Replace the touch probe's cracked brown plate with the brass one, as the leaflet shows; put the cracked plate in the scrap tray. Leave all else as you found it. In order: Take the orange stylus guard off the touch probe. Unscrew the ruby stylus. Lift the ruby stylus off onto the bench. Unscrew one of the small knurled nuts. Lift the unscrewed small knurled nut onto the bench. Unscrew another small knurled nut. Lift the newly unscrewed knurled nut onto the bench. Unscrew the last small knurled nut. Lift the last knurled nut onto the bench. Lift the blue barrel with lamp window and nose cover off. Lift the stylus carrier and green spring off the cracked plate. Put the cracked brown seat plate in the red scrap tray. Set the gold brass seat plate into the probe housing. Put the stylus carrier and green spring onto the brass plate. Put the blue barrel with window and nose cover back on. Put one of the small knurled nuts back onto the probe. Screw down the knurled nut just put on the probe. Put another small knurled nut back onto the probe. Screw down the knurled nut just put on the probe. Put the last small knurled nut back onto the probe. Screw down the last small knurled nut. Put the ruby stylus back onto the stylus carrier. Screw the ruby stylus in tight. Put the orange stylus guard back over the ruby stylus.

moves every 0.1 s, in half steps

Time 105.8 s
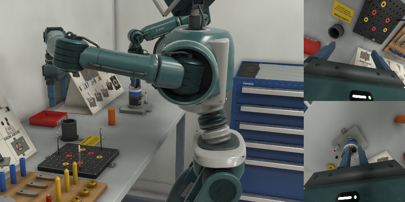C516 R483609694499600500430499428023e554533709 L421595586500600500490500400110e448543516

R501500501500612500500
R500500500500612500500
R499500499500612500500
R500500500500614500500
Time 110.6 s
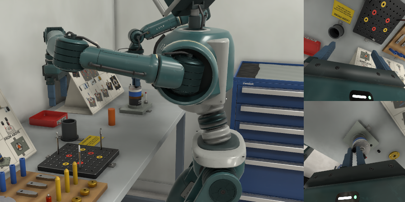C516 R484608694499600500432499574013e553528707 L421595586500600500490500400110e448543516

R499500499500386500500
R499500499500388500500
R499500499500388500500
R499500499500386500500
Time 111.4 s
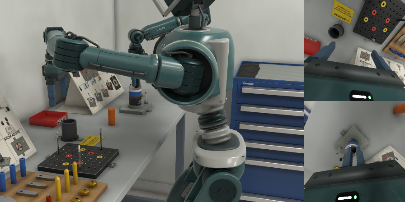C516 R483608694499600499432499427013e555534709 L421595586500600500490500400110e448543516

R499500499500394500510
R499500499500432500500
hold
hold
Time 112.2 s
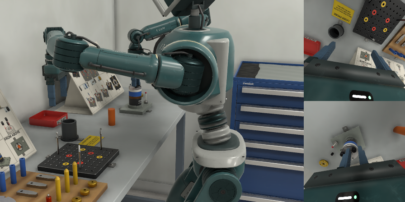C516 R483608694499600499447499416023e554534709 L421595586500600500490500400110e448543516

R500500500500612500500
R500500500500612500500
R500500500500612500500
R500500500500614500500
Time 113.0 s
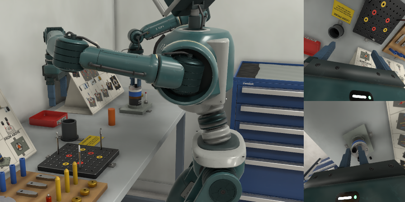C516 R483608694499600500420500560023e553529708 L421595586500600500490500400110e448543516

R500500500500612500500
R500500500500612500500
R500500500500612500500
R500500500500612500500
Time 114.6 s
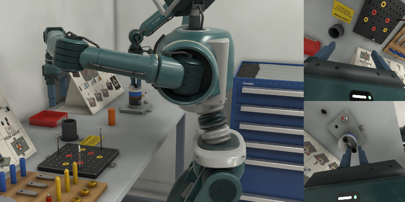C516 R483609694499600500572501431023e544509697 L421595586500600500490500400110e448543516

R500500500500526500500
hold
hold
R500500500500500500477
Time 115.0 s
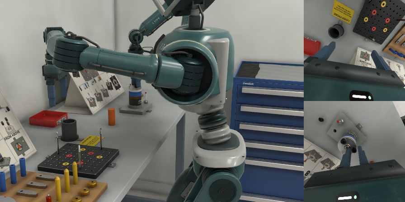C516 R483609694499600500563500423023e543508697 L421595586500600500490500400110e448543516

hold
hold
hold
R501500499499492499500
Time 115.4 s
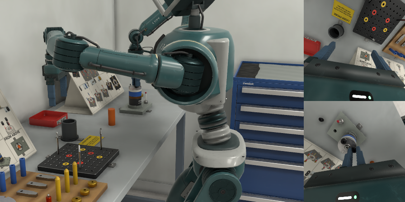C516 R483609694499600500563501423013e543508697 L421595586500600500490500400110e448543516

R501500499499454499500
R501500499500412500500
R500500500500392500500
R500500500500388500500
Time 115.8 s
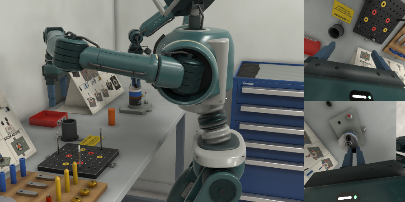C516 R483609694499600500594501465013e546513700 L421595586500600500490500400110e448543516

R500500500500386500500
R500500500500388500500
R500500500500388500500
R500500500500388500500
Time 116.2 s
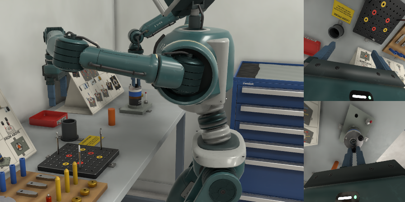C516 R483609694499600500589501545013e549519704 L421595586500600500490500400110e448543516

R500500500500386500500
R500500500500386500500
R500500500500388500500
R500500500500388500500
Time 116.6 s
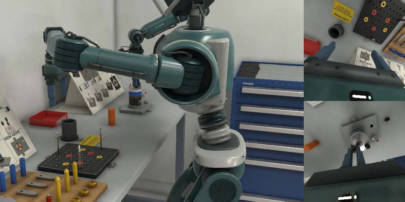C516 R483609694499600500528500596013e552524706 L421595586500600500490500400110e448543516

R500500500500388500500
R500498500501388499500
R500498500501388499500
R499498499500386500500
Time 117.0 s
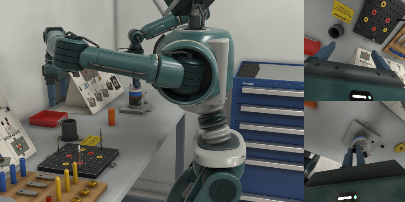C516 R483609694499600500449499586013e553528707 L421595586500600500490500400110e448543516

R499498499500386500500
R499498499500388500500
R499498499500388500500
R499498499500388500500
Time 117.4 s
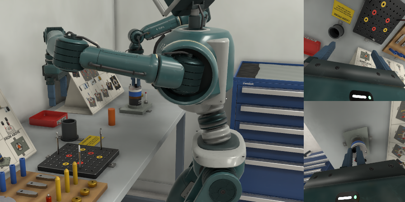C516 R483608694499600500402499520013e554531708 L421595586500600500490500400110e448543516

R499498499500388500500
R499498499500386500500
R499498499500386500500
R499498499501388499500
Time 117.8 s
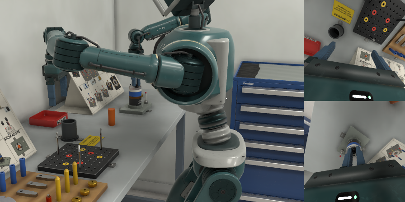C516 R483608694498600500419499442013e555533709 L421595586500600500490500400110e448543516

R499498499501388499500
R499498499500394500510
R499498499500434500500
R500500500499474499500
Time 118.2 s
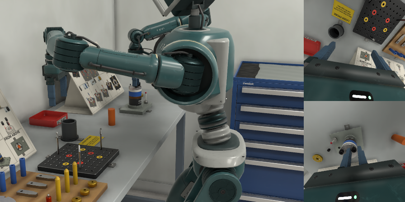C516 R483608694498600500475499403023e555534709 L421595586500600500490500400110e448543516

hold
R500502500500508500500
R500500500500548500500
R500500500500588500500
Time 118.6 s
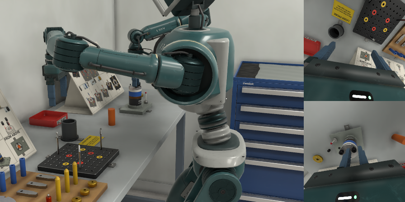C516 R483608694499600499464499407023e554534709 L421595586500600500490500400110e448543516

R500500500500608500500
R500500500500612500500
R501500501500612500500
R500500500500612500500e499496499
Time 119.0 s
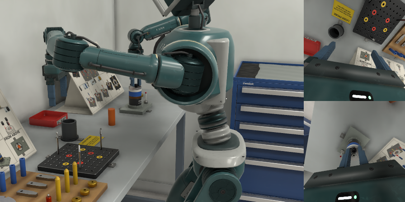C516 R483608694499600500408499462023e554532709 L421595586500600500490500400110e448543516

R500500500500612500500
R500500500500612500500
R500500500500614500500
R500500500500614500500
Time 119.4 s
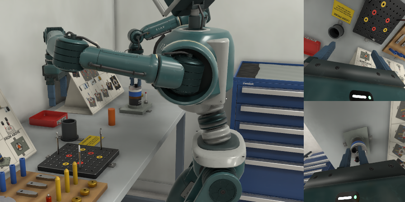C516 R483608694499600500409499542023e553531708 L421595586500600500490500400110e448543516

R500500500500612500500
R500498500501612501500
R500500500500612500500
R500500500500612500500
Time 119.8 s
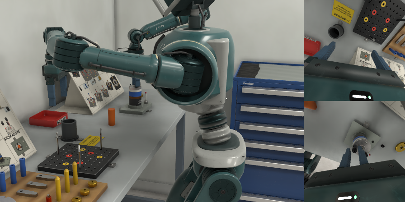C516 R483608694499600500469500595023e553528707 L421595586500600500490500400110e448543516

R500500500500612500500
R501500499500612500500
R500500500500612500500
R500500500500612500500
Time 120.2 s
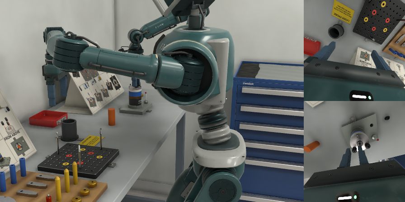C516 R483608694500600500549500587023e551524706 L421595586500600500490500400110e448543516

R500500500500612500500
R503500500500612500500
R500500500500612500500
R500500500500612500500
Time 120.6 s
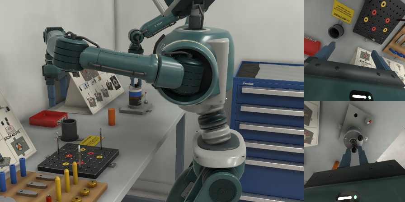C516 R483608694499600499597501524023e549519703 L421595586500600500490500400110e448543516

R500500500500612500500
R500498500500612500500
R500500500500614500500
R500500500500604500500
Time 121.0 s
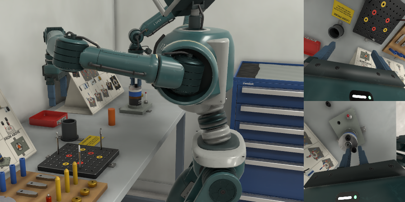C516 R483608694499600500583501445023e546512700 L421595586500600500490500400110e448543516

R500500500500566500500
R500500500
R500500500500504500500
hold
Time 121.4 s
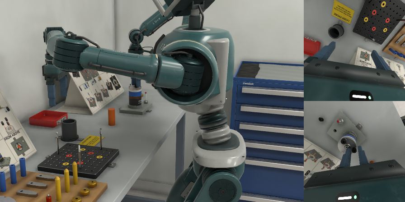C516 R483608694499600500564500423023e544510698 L421595586500600500490500400110e448543516

hold
R500500500500500500477
hold
hold
hold
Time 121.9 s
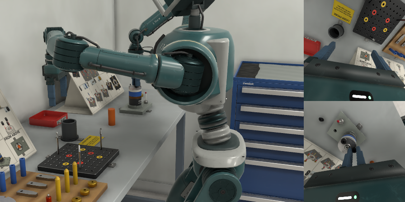C516 R483608694499600500564501423013e544510698 L421595586500600500490500400110e448543516

R501500499499492499500
R501500499499454499500
R501500499500412500500
R500500500500392500500
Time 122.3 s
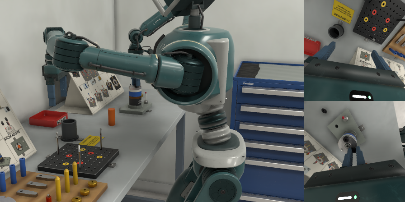C516 R483608694499600500585500447013e546512700 L421595586500600500490500400110e448543516

R500500500500388500500
R500500500500388500500
R500500500500388500500
R500500500500388500500
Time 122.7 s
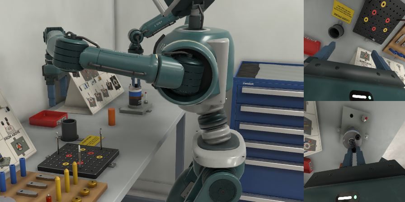C516 R483608694499600500597501526013e549519703 L421595586500600500490500400110e448543516

R500500500500386500500
R500500500500386500500
R500500500500388500500
R500500500500388500500
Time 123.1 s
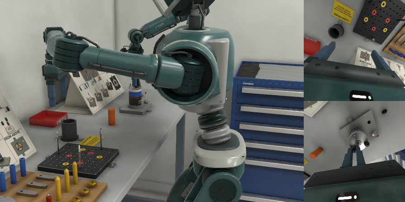C516 R483608694499600500546500589013e552524706 L421595586500600500490500400110e448543516

R500500500500388500500
R500500500500388500500
R500500500500388500500
R500500500500388500500
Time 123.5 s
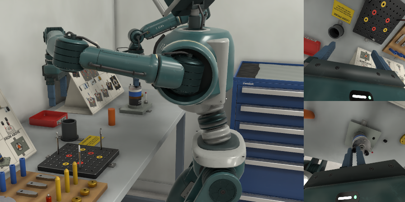C516 R483608694499600500467500594013e553528707 L421595586500600500490500400110e448543516

R500500500500388500500
R500500500500388500500
R500500500500388500500
R499500499500386500500
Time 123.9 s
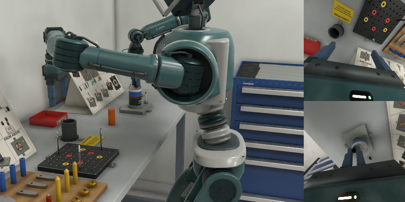C516 R483608694499600500408499540013e554531708 L421595586500600500490500400110e448543516

R499500499500386500500
R499500499500388500500
R500500500500388500500
R500500500500388500500
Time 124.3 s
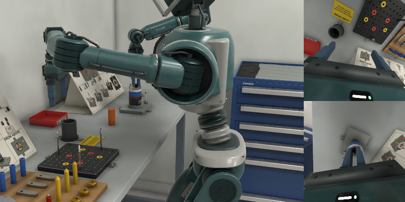C516 R483608694499600499409499460013e554533709 L421595586500600500490500400110e448543516

R499500499500388500500
R499500499500388500500
R499500499500394500510
R499500499500432500500
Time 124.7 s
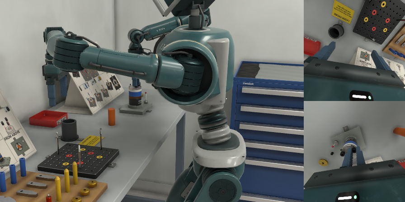C516 R483608694499600499466499406013e555535709 L421595586500600500490500400110e448543516

R500500500500474500500
hold
R500500500500508500500
R500500500500546500500
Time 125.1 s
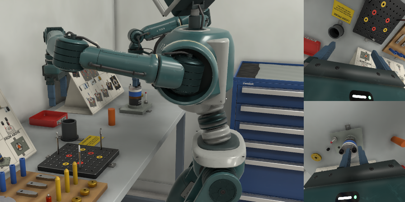C516 R483608694499600499475499403023e555535709 L421595586500600500490500400110e448543516

R500500500500588500500
R500500500500608500500
R500500500500612500500
R500498500500614500500
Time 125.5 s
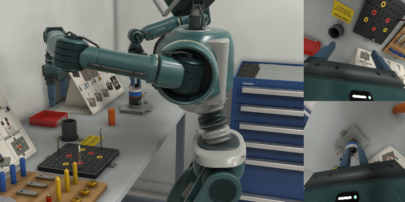C516 R483608694499600499418499443023e554533709 L421595586500600500490500400110e448543516

R500500500500614500500
R500500500501612501500
R500500500501612501500
R500500500500612500500
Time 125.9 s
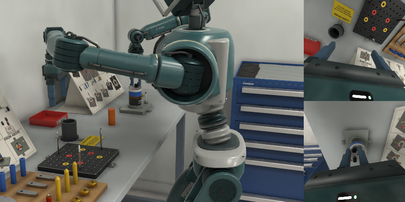C516 R483608694499600500402499522023e554531708 L421595586500600500490500400110e448543516

R500500500500612500500
R500500500500612500500
R500500500500612500500
R500500500500614500500
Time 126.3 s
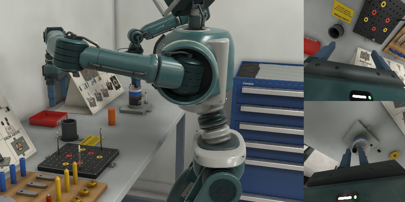C516 R483608694500600500449500586023e553528707 L421595586500600500490500400110e448543516

R500500500501612501500
R500500500501612501500
R500500500500612500500
R500500500499614501500
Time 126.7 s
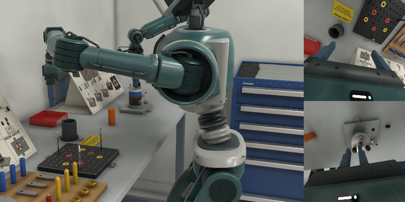C516 R483608694500600500529500596023e551524706 L421595586500600500490500400110e448543516

R500500500500612500500
R500500500500612500500
R500500500500612500500
R500500500500612500500
